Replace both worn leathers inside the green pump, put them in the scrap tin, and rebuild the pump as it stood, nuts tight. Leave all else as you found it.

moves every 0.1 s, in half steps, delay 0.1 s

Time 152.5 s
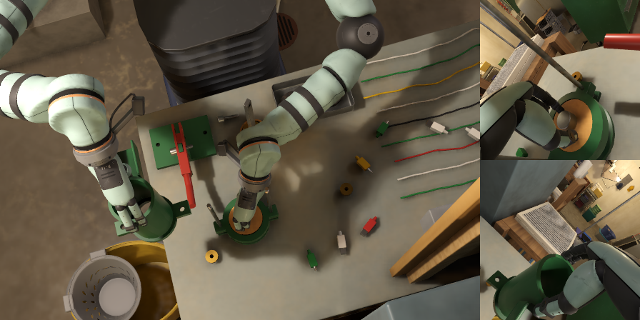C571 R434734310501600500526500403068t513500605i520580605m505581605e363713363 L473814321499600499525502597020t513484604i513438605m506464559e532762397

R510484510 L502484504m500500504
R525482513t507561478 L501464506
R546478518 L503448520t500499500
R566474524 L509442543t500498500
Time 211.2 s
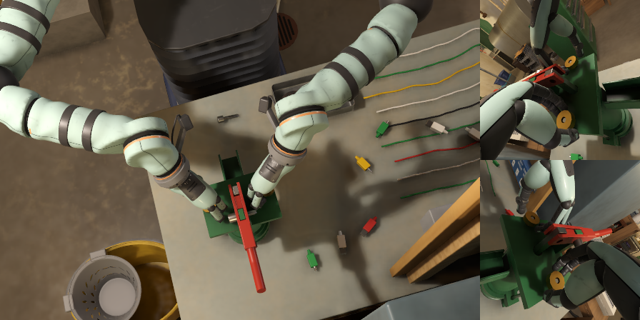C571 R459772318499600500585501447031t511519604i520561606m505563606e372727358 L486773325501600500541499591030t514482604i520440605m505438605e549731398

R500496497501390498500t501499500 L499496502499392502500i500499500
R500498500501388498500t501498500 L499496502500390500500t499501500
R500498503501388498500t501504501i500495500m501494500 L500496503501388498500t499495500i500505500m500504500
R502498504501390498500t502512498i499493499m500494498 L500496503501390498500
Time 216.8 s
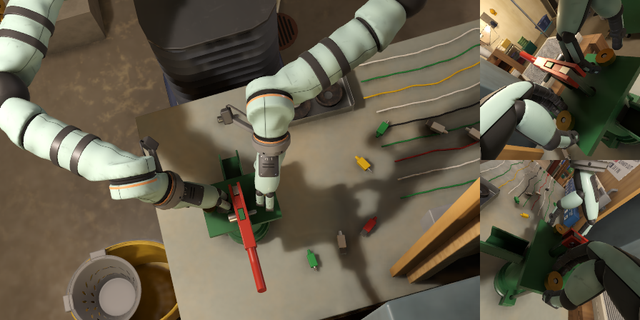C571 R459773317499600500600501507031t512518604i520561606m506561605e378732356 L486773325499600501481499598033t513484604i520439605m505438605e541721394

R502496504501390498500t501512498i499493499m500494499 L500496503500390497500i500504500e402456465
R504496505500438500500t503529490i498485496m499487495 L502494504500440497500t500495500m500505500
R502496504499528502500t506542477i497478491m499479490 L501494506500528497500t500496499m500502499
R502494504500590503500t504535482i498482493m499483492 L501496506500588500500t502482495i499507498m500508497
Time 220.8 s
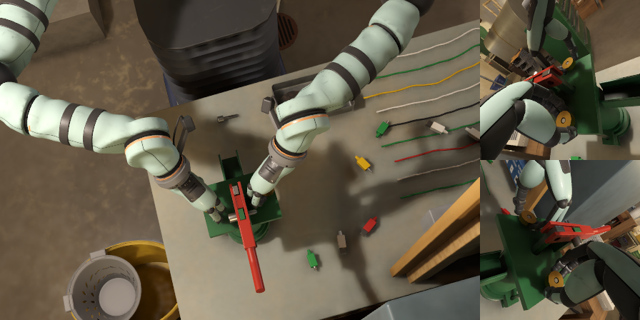C571 R459773318500600501543501410022t512523604i520557605m505558605e375719357 L486773325501600501584498554022t514478604i520444605m505443605e548731397

R499498502499612502500t501501500i499499500m500498500 L500496500500612503500t499496499i500502499m500502499
R499496502499612502500t500500501i500499500m500499500 L499498502500612503500t499500500i500501500m499500500
R499496502498562503500t500499500i499500500m500501500 L498498503499562502500t499501500i499500500m500499500
R499496502498474503500t500498500i500501500 L498496503500472500500t499502500i499499500m500498500
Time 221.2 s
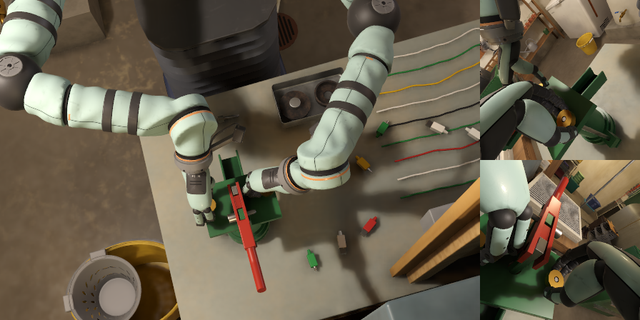C571 R459773317501600501487501401024t512522605i520558605m505558605e390713356 L486773324499600500600501499024t514479605i520442605m505443605e533735390

R499494504499412502500t500498500i500502500m500502500 L498496503501412498500t500503500i499499500m500497500
R498494503500392500500t500497500i500503500m500503500 L497496505500392500500t500503500i500498500m500496500
R497496500498390499500t500497500i500503500m500503500 L497496505499390502500t500503500i500498500m500496500
R497496500500390497500i500502500 L498496503499390502500m500498500
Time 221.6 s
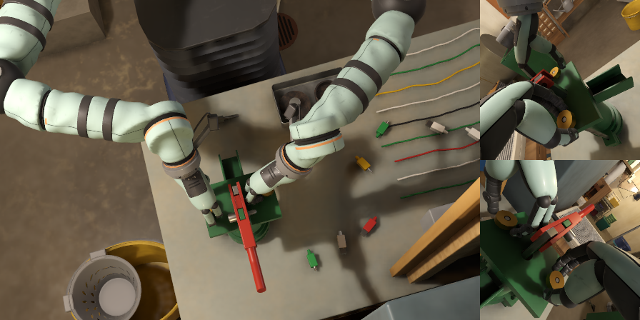C571 R459773318499600501565501424031t512519605i520561605m505562605e375721357 L486773325501600501567499574030t514482605i520440605m505439605e548731397

R497496498500390497500t500498500m500501500 L500498503499390502500
R500496497500390497500m500499500 L499496502499392502500t499501500e475444487
R501496498500390497500 L499496502500390500500
R500498500501390498500 L500496503500390500500
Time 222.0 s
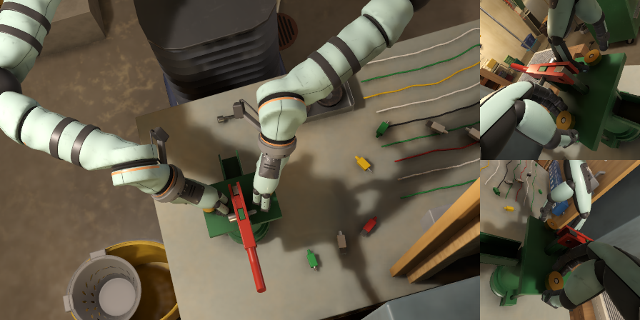C571 R459773317499600500599501486032t512517605i520562605m505562605e374730357 L486773325499600501502499600031t513483604i520439605m505439605e544718395

R500498503501390498500t501505500i500495500m500495500 L502496501498390499500t500495500i500505500m501505500
R502496504501390498500m501495500 L500496503500390497500
Ri500495500e573516493 L499494504t500498500i500502500m500502500
R504498505499526502500t501511497i499495499m500494498 L500494503500526497500t501489497i499504498m500504498e517506504
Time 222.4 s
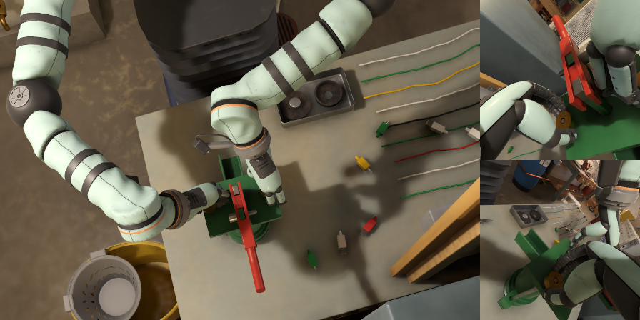C571 R459773317501600500585499552024t513521605i520557605m506558606e390735355 L486773324499600500438499578025t513480605i520443605m506442605e529712390

R501498506500590503500t502520493i499491497m499490496 L501496506501588498500t502478493i499509497m499509496
R501494506499608502500t502521493m499490496 L501496506501608498500t503471489i499512496m499512495
R502494504500610500500t503520493i499490497m500489496 L505496503500612500500t502470487i499513496m499514494
R502494504500610500500t503518494m500490496 L505496503499612502500t501472488
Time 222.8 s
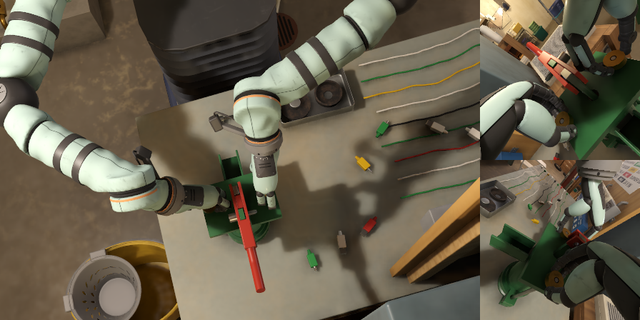C571 R459773317499600501596502471020t512524604i521556605m505557605e374732357 L486773325501600501517499599018t516475604i520446604m504443604e545719395

R502496504498610499500t503516495i498492498m500491497 L504496501499610502500t499474489m500514494
R502496504498610499500t503513497i498494499m500492498 L506496499499610502500t498479492i498510497m501511496
R500496503498612499500t503510497i498496499m500494498 L504496498499612502500t497482494i498507498m501509497
R500496503500612500500t503508498i499496499m500495498 L504496498500610503500t496487496i499505499m501506498
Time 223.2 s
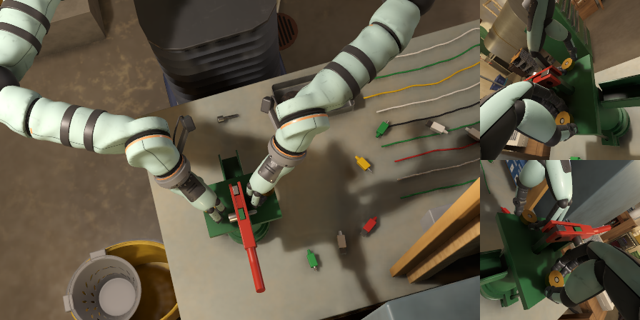C571 R459773318500600501543501410021t513524604i520558605m505558606e375723357 L486773325501600501584499554019t517476604i520445604m505443604e548730397

R502496501500612500500t501504499i500497499m500497499 L503496500500610503500t497493498i500503499m500503499
R502496501499610502500t499500500i500499500m500499500 L501496498500612503500t500499500i500501500m499501500
R500494503496562502500t499499500i500500499m500501500 L498496499499564502500t500501500i500500499m499500500
R499496502497474500500t499498500i500501500m500501500 L497496500499474502500t499501500i499500500m499499500
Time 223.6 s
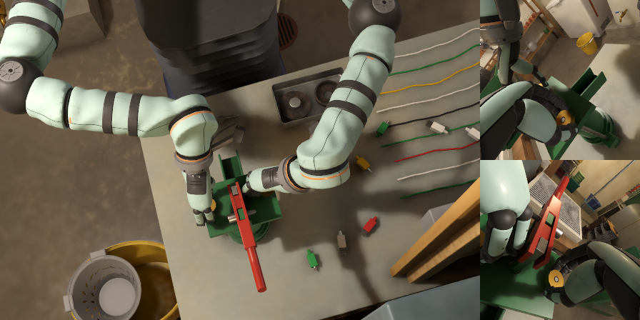C571 R459773317500600501491501400024t512522604i521558605m505559606e389716355 L486773324500600500600500503023t518478604i521443605m505443605e533734390

R499496502500412500500t500498500i500502500m500502500 L498496503500412500500t499501499i499499499m500498499e576490531
R498494503500392500500t500498500i500503501m500502500 L498496503498394499500t499502500i499499500m500496500
R498496503498390499500t500497500i500503500m500503500 L498496503499390502500t500503500i500498500m500496500
R497498500500390497500i500501500 L498496503499390502500
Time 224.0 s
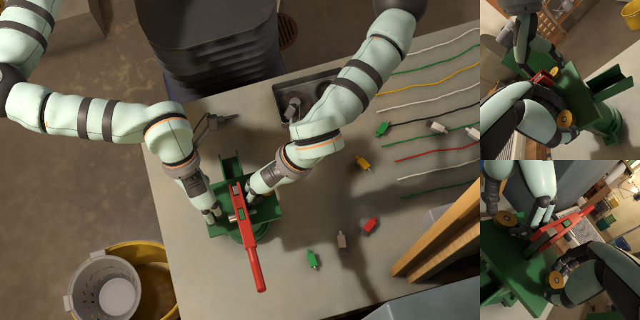C571 R459773318499600501556501417028t512520604i521561605m505561606e375724357 L486773324501600501575499567027t517480604i520441605m504440605e548728397

R498496499500390497500 L498496503499392502500i500499500m500501500
R498496499500390497500t500498500 L499496502499390502500t498502500m500501500
R500496500501390498500t501498500i500501500m500499499 L500496503499390502500t497502500i500499500m501500500
R502498501501390498500 L500496503498390499500
